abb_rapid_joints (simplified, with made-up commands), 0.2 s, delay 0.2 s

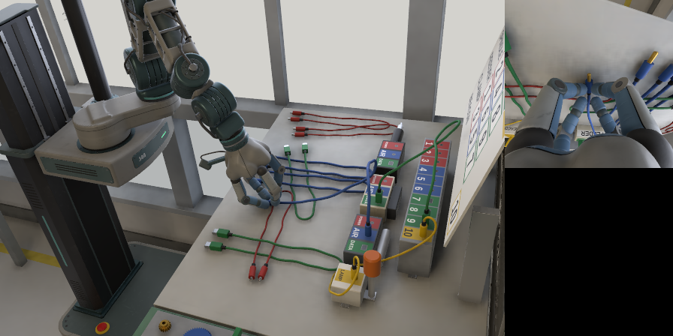R joints -46 86 27 110 -18 29 -87, 560 -81 885, 33 8 -94, 49 84 24, 16, tips 0 -17 157, 18 0 156, 0 18 156, -18 0 156. Torso joints 583. Base. Camera 953 -899 1634, -37 72 -59, 92 38 -12
MoveAbsJ [-46.2,86.3,26.8,110.1,-18.3,29.4,-87.2], v10, fine, tool0;
g_MoveTo 16.2;
Set_thumb [0.0,-17.4,156.7];
Set_index [18.5,0.0,156.5];
Set_middle [0.0,17.9,156.5];
Set_ring [-17.5,0.0,156.5];
Set_torso [583.1];
Set_base [0.0,0.0,0.0];

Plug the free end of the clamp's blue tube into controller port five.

MoveAbsJ [-49.7,90.5,24.5,113.7,-14.9,30.1,-85.9], v150, fine, tool0;
g_MoveTo 15.4;
Set_thumb [0.0,-17.3,156.6];
Set_index [18.5,0.0,156.3];
Set_middle [0.0,17.1,156.6];
Set_ring [-17.8,0.0,156.5];
Set_torso [584.6];
Set_base [-0.1,0.0,0.0];
